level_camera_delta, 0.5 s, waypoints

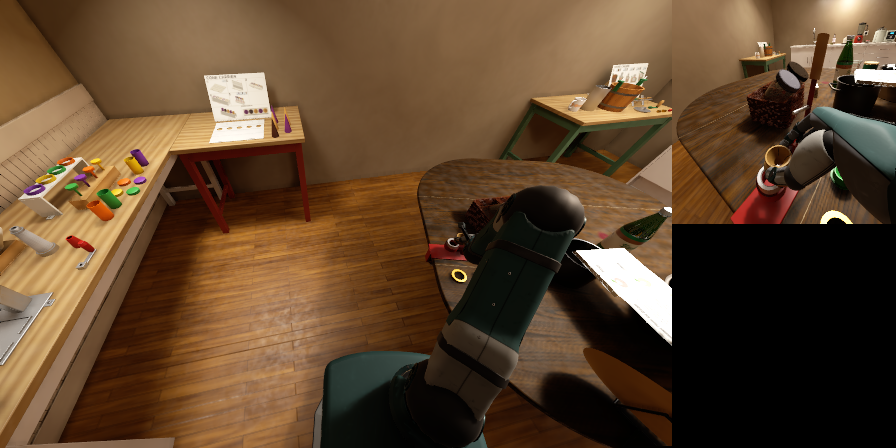R 515 711 575, -14 73 67, 98 0 21, 20, tips 15 23 124, 15 72 126, 6 44 65. Base. Camera 845, 0 74 68, 100 0 0

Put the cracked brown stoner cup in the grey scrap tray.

R531486388500518500486t501515497i502485497m500501498 B500500500
